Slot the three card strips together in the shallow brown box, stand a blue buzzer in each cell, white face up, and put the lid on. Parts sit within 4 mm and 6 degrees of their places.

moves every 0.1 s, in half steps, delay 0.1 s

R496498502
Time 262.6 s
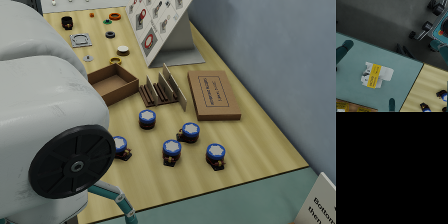C541 R473613295500600500484500599175t500404700i583548700m417548700e407521239

B501503500
B502512500
B504524500
R499494512 B507537500
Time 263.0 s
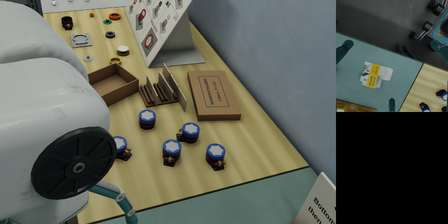C541 R473613297500600501485499599175t500404700i583548700m417548700e407521241

B509547500
B511555500
B512560501
B512564501
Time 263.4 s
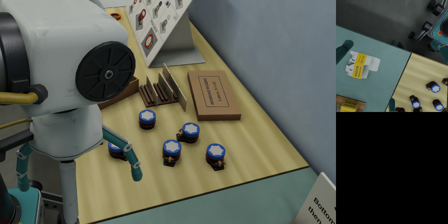C541 R474613319500600500484500599175t500404700i583548700m417548700e409519260

B512564500
B512563500
B512560500
B511554500
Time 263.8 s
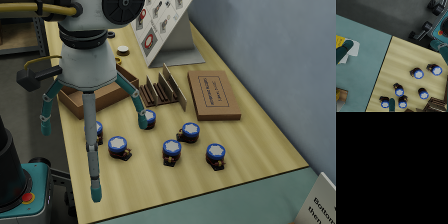C541 R475612348500600500484500599175t500404700i583548700m417548700e409520288

R498500496 B509546500
B507537501
B505526501
B503514500
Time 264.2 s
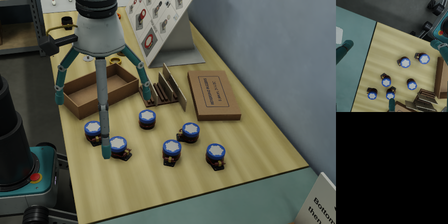C541 R475612367500600500484500599175t500404700i583548700m417548700e409522308

hold
hold
hold
hold
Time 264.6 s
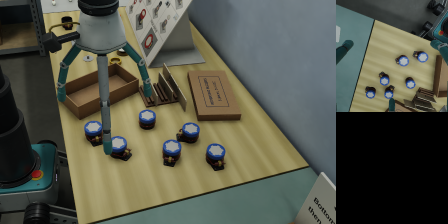C541 R476613368500600500484500599175t500404700i583548700m417548700e409523312

hold
hold
R497496506 B500500500
hold
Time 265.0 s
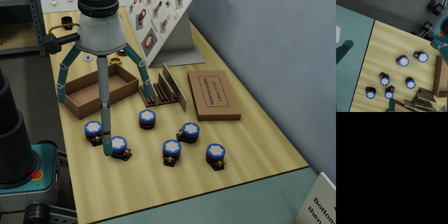C541 R476613368500600500484500599175t500404700i583548700m417548700e409522312

R497498499500498500500
hold
R497498499502496499500
R497498499502494499500
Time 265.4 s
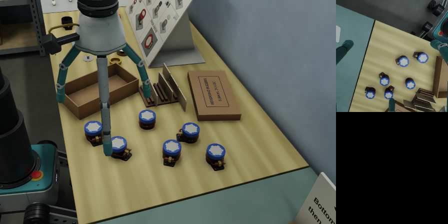C541 R476613368500600500483500599175t500404700i583548700m417548700e409522312

R497500499503492501500
R496500500503490501500
R496502502503488501500
R496502502503486501500
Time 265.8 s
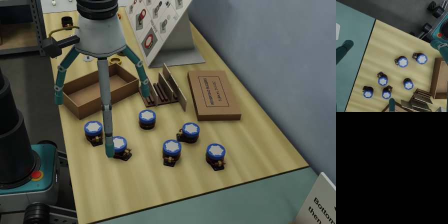C541 R475613367499600502478498598175t500404700i583548700m417548700e408524311

R497502504504484500500e486522499
R497504506504482500500e486522496
R497504511506480499500e489518497
R499504514506478499500e495504498
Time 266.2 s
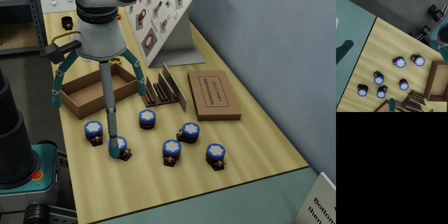C541 R475614368499600504469495595175t500404700i583548700m417548700e407526311

R501504518506478499500e503490501
R500506521506476499500
R502506524506472499500
R503506530508470498500e548366526
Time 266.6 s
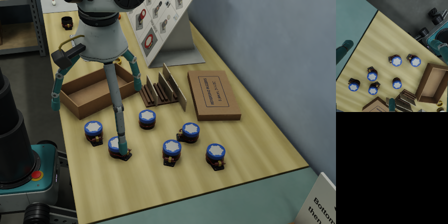C541 R475615371498600508456492590175t500404700i583548700m417548700e408524311

R505504534508468498500e483674514
R509500534507466496500e481652503
R510504544512460496500e484688504
R518506572512448496500e523652517
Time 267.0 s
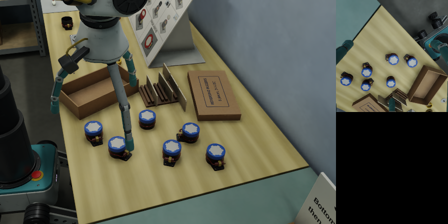C541 R475616372498599511446490583175t500404700i583548700m417548700e408522311

R530504589511440494500e552610529
R533498591508436493500e561570529
R527492579505440493500e559536525
R519488560503450494500e549510519
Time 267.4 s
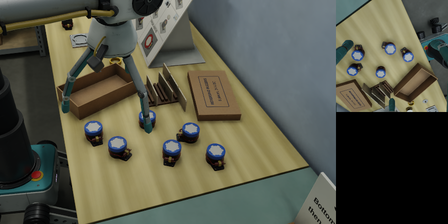C541 R478618382496599516426487566175t500404700i583548700m417548700e412542314

R516488551503456494500e540502515
R517486548502456492500e541496517
R518486545501456493500e541494517
R517484543498456492500e540490515
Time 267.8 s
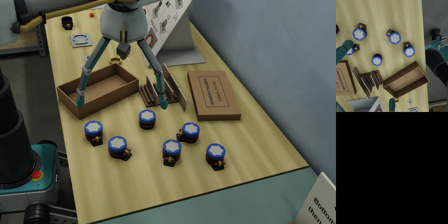C541 R482616393495599516408489538175t500404700i583548700m417548700e421544318

R516482539498458492500e542486518
R515480537496458493500e541482517
R515480533496460493500e539480518
R515480528494462494500e535478515
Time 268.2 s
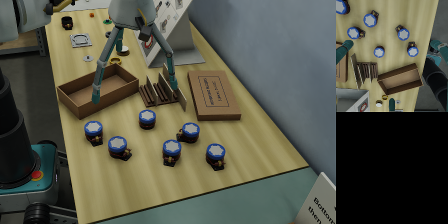C541 R485613399496599514401494514175t500404700i583548700m417548700e429543322

R514480522494464494500e534472516
R513478520493466495500e529472512
R513478516493468495500e527472513
R512478514493470495500e525474514
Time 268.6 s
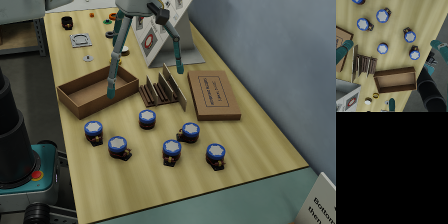C541 R488610402496600509400497493175t500404700i583548700m417548700e436539325

R512480509493474495500e518474508
R509482509493476495500e515476508
R508484507493480495500e513480507
R507484505494482497500e514478509
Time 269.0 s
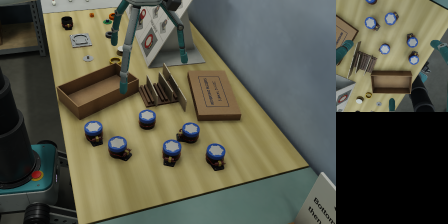C541 R490607403498600504403499477175t500404700i583548700m417548700e441534327

R506486503494486497500e510482506
R505488502495488498500e505484502
R503490501496492497500e504488503
R501492502497494499500
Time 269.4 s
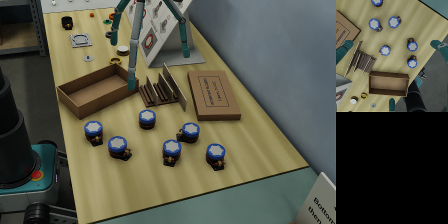C541 R492605404500600501405500469175t500404700i583548700m417548700e443531329

hold
hold
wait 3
R495496503
hold
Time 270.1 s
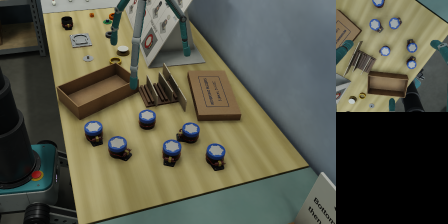C541 R492605403500600500406500467175t500404700i583548700m417548700e444530329

hold
hold
R502504512t500501500i499500500m501500500
R507512526t500507500i494497500m506497500
R519530551t500512500i490494500m510494500
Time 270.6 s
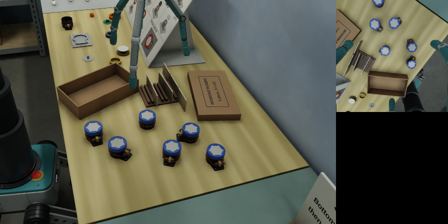C541 R492605404500600500406500467175t500404700i583548700m417548700e444530330

R530544572t500511500i490494500m510494500
R539558593t500511500i491494500m509494500
R544566603t500511500i491494500m509494500
R545570610t500511500i491495500m509495500
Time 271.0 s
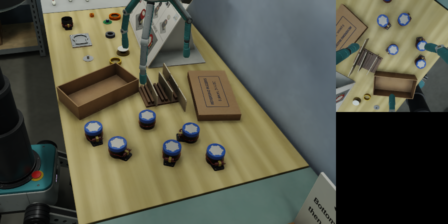C541 R497612414499600500406499467150t500418700i571541700m429541700e453534338

R546570611501502497500t500511500i490495500m510495500
R545572610t500511500i490495500m510495500
R543574604t500511500i490494500m510494500
R537580589t500511500i490494500m510494500
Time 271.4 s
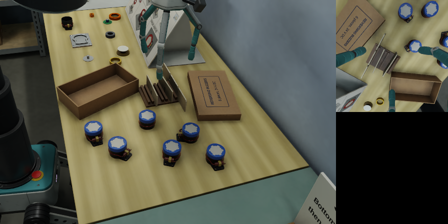C541 R505624433499600500405499468121t500434700i558534700m442534700e465541355

R529582571t500511500i490494500m510494500
R517572543t500511500i490494500m510494500
R507554521t500512500i490494500m510494500
R499530507t500512500i490494500m510494500
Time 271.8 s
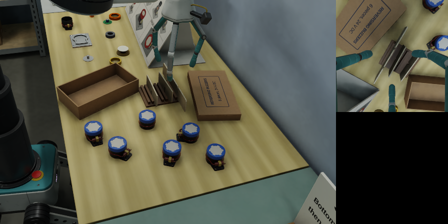C541 R511638446499600500405499468092t500448700i545526700m455526700e470548369

Rt500512500i490494500m510494500
Rt500512500i489494500m511494500
Rt500512500i489494500m511494500
Rt500513500i489494500m511494500
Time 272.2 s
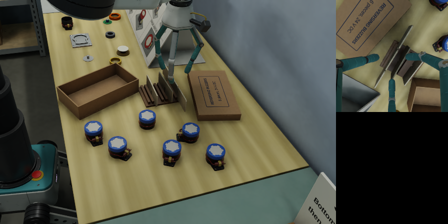C541 R511642447500600500405500468062t500464700i533519700m467519700e470550370

Rt500513500i489494500m511494500
Rt500513500i489494500m511494500
Rt500506500i490494500m510494500
Rt500505500i495497500m505497500
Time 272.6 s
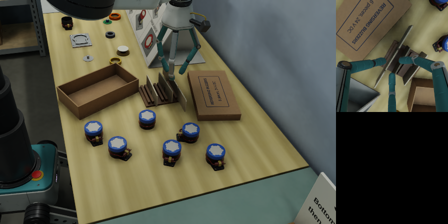C541 R511642447500600500405500468029t500481700i519511700m481511700e470550370

Rt500503499i497498499m503498499
Rt500502500i499499500m501499500
Ri499499500m501499500
R498502501
R498510501
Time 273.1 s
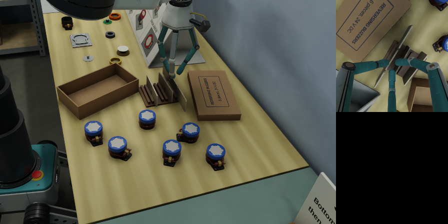C541 R511642447500600500405500468016t500486700i513507700m487507700e470550370

R498522501
R498532501
R498534501
R498530501
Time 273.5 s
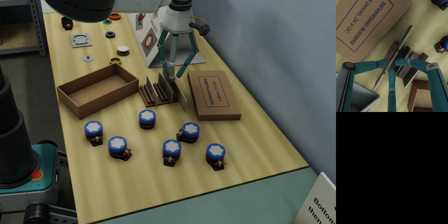C541 R511646447500600500405500468016t500486700i512507700m488507700e470552371

R498520501
hold
R498500501
Re500496500
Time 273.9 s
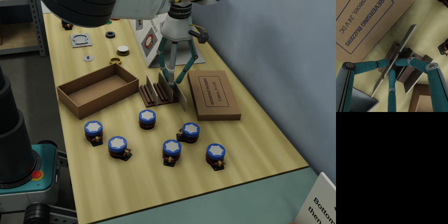C541 R511650447500600500405500468016t500486700i512507700m488507700e469554371

hold
hold
hold
Rt500505500i496498500m504498500
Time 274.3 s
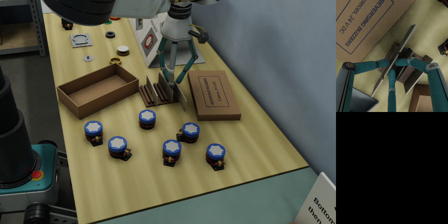C541 R511650447500600500405500468016t500486700i512507700m488507700e469553371

Rt500506500i495497500m505497500
Rt500506500
Rt500506500i495497500m505497500
Rt500501500i499499500m505497500
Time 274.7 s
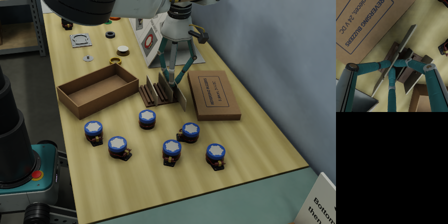C541 R511650447500600500405500468006t500491700i508505700m492505700e469553371

Rt500500499m506497499
Rt500506498i495496498m505497498
Rt500512496i489494496m508495496
Rt500515495i485491493m514491493
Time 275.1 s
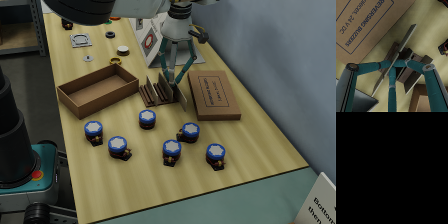C541 R511650446500600500405500468003t500492700i507504700m494504700e469553371

Ri486490493m514490492
R498494501
R498482501m513490493
R498464501
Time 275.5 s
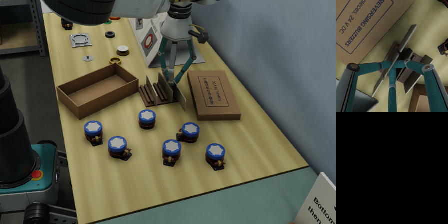C541 R511650446500600500405500468000t500493700i505504699m496504699e469553371

R496440502
R488426502500504500500
R463428499500518500500
R434444495498536501500
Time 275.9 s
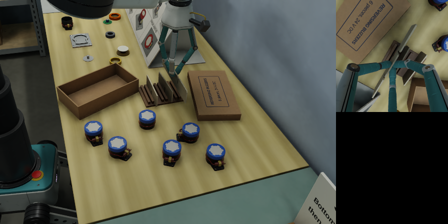C541 R511640447501600500405501469000t500493700i505504699m496504699e470550370

R399468489498554501500
R376484485500568500500
R362494484501576502500m512490494e468508445
R357498484501578502500e468510449
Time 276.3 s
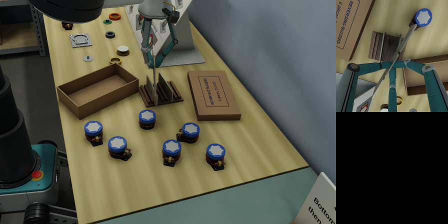C541 R494635444501600500400501501000t500493700i505504699m496504699e467548362

R358498486499578503500
R363500485499576503500
R377500487499568503500
R399504489498556501500
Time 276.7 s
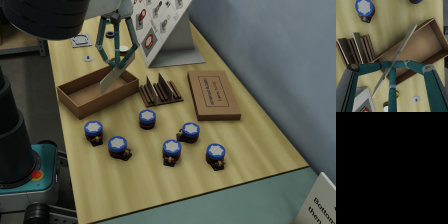C541 R470635441501600500410500544000t500493700i505504699m496504699e462550355

R431512494500538500500
R461518499500524500500
R484514500
R492506502499504503500
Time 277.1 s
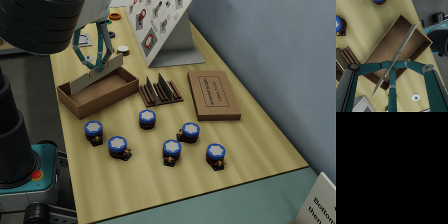C541 R459637440501600500422501563000t500493700i505504699m496504699e459554352

Ri488490494m511489494
hold
hold
R498504501499500498500
R501512502496502497500t500514494
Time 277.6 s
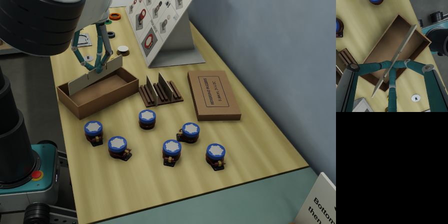C541 R458638440500600500423500564000t500493700i505504699m495504699e459555352

R499522503496504497500
R499528503496506497500
R498534501499512498500
R498536501499520498500e492516498
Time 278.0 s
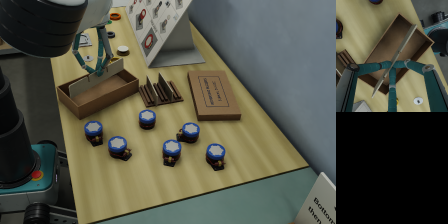C541 R459641440501600498424502565000t500493699i505504699m495504699e459556354

R498536501500520500500e492514498
R497532504500516500500e495512498
R499528503m510490495
R498524501
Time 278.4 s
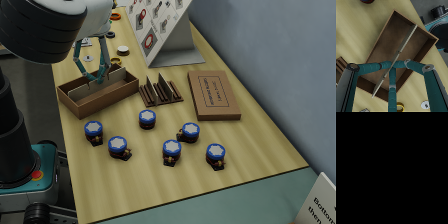C541 R459648440501600498432502573000t500493699i505504699m495504699e458559354

hold
hold
hold
hold
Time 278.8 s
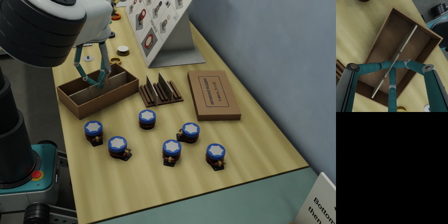C541 R459651440501600498433502574000t500493699i505504699m495504699e458561355

hold
Rt500511496i491493496m508492496
Rt500504499i497498499m503497499
Rt500499500i501500500m499500500
Rt500499500i501500500m499500500
Rt500498500i502501500m498501500
Rt500498500i502501500m498501500
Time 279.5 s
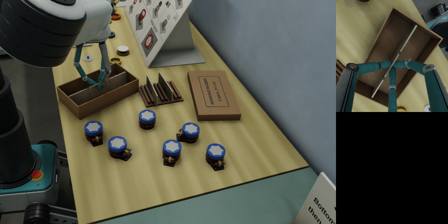C541 R459651440501600498433502574004t500491700i506505700m494505700e458561355

Rt500496500i504502500m496502500
hold
Rm497501500
Ri501500500m498500500
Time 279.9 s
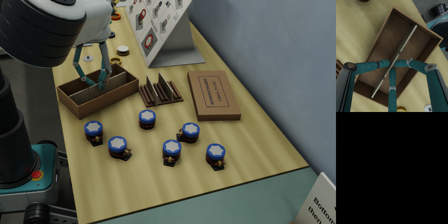C541 R459651440501600498433502574012t500487700i510507700m491507700e458561355

R497496504
R497488504
R499476503
R498460501
R503450501500498500500
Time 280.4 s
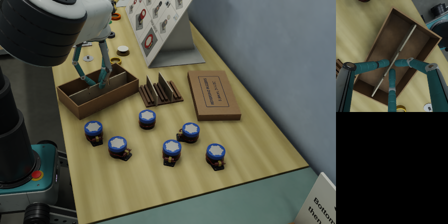C541 R459650440501600498433502574013t500487700i511507700m489507700e458560355

R519454501500482500500
R541466501500462500500
R564478502500440500500
R582486501501424502500
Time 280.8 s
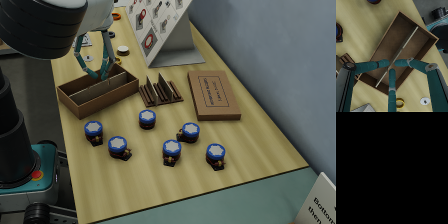C541 R462642440501600498426502568013t500487700i511507700m489507700e459556354

R591490501503416501500e514462501
R596490501503412501500
R595490499502412499500
R593490500500414500500
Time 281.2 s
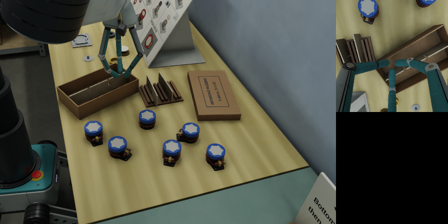C541 R475641440500600499406501533013t500487700i511507700m489507700e462551355

R581496499500422500500
R569502501500436500500
R544510501500456500500
R525516500500474500500
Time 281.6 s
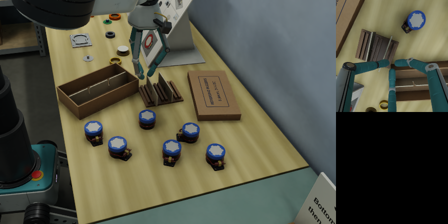C541 R492640440500600500402500481013t500487700i511507700m489507700e465548358

hold
R501506502
R499500503501498497500
hold
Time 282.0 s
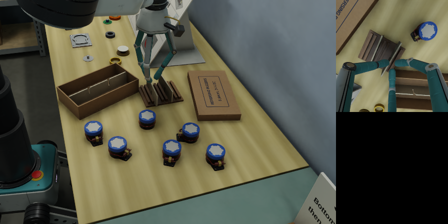C541 R495642439499600500405499470013t500487700i511507700m489507700e465548359

hold
hold
R496506502t500498500i503501500m498501500
R496514502
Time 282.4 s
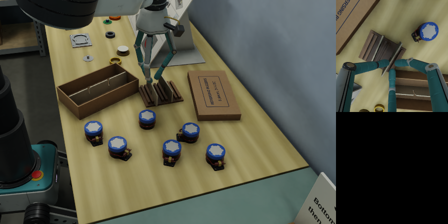C541 R496642440500600500405500469013t500487700i511507700m489507700e465548359

R496526502
R498532501
R498532501
R496526502
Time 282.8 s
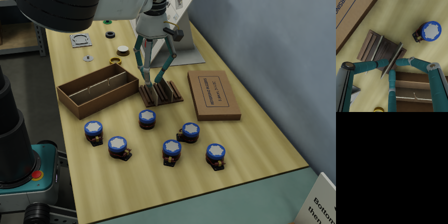C541 R496646440500600500405500469018t500485700i514508700m487508700e465550359

hold
hold
R498500501
hold
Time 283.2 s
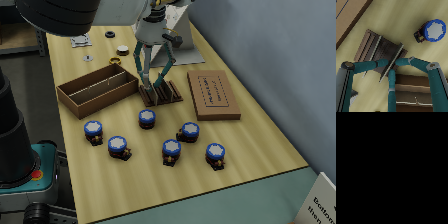C541 R495650440500600500405500469018t500485700i514508700m487508700e464552360

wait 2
Rt500506500i495497500m505497500
hold
Rt500506500m505497500
Rt500506500i495497500m505497500
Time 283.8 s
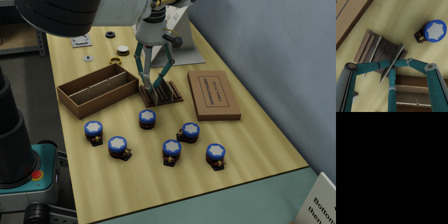C541 R495650440500600500405500469008t500490700i509506700m491506700e464552360

Rt500502500i495497500m505497500
Ri499499499m505496499
Rt500507497i494496497m506496497
Rt500515494i486491493m513491493
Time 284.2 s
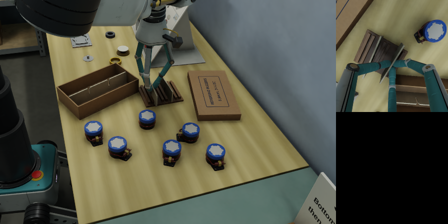C541 R495650440500600500405500469004t500491701i507505700m494504700e464552360

Rt500522491i478486489m521487489
Rt500522491i478485489m522485488
R499490503t500521491
R499476503t500520492m521484488
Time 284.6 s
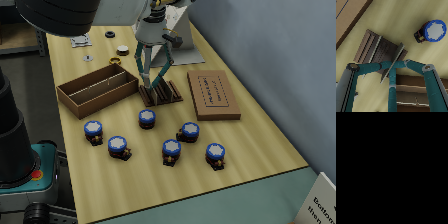C541 R495650440500600500405500469000t500494699i505504699m496504699e464552360

R499454503
R496432502
R480426504500494500500
R450434509500482500500
